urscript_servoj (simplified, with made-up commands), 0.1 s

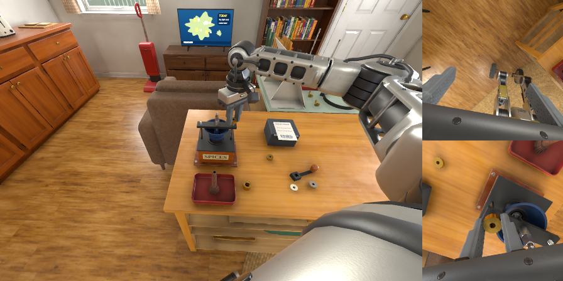R joints 79 56 -79 91 -96 92 -154, 480 -308 192, 0 0 -100, -15 99 0, 26. L joints -25 136 38 94 131 -90 30, 417 288 426, 0 0 -100, 0 -100 0, 110. Torso joints 452. Base. Head -27 46. Camera 112 -36 547, 62 -31 -72, -45 -89 0
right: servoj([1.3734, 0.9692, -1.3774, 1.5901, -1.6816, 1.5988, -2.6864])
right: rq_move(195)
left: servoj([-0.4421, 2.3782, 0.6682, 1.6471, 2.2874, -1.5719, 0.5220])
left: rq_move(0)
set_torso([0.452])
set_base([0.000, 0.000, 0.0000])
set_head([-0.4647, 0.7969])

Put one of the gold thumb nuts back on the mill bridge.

right: servoj([1.3672, 0.9684, -1.3796, 1.5890, -1.6860, 1.5917, -2.6864])
right: rq_move(207)
set_base([0.000, 0.000, 0.0001])
